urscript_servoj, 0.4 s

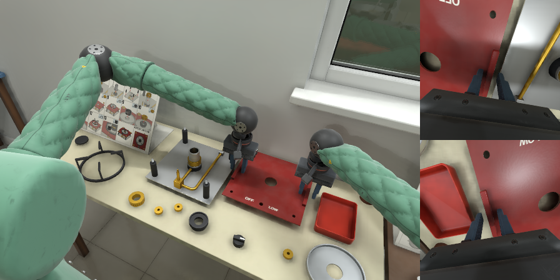R joints 96 42 -97 103 -87 86 -133, 782 -161 42, 0 0 -100, -23 97 0, 32. L joints 108 35 -111 109 100 -75 84, 725 81 42, 0 0 -100, -23 97 0, 31. Torso joints 458. Base. Camera 121 -279 731, 60 49 -63, 64 -76 2
servoj([1.6790, 0.7335, -1.6931, 1.7989, -1.5113, 1.4949, -2.3150]) # right
rq_move(181) # right
servoj([1.8826, 0.6112, -1.9403, 1.9047, 1.7473, -1.3150, 1.4580]) # left
rq_move(183) # left
set_torso([0.458])
set_base([0.000, 0.000, 0.0000])

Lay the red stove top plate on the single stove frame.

servoj([1.6808, 0.7332, -1.6915, 1.7984, -1.5088, 1.4975, -2.3154]) # right
rq_move(255) # right
servoj([1.8843, 0.6118, -1.9382, 1.9046, 1.7497, -1.3178, 1.4573]) # left
rq_move(254) # left
set_base([0.000, 0.000, 0.0004])
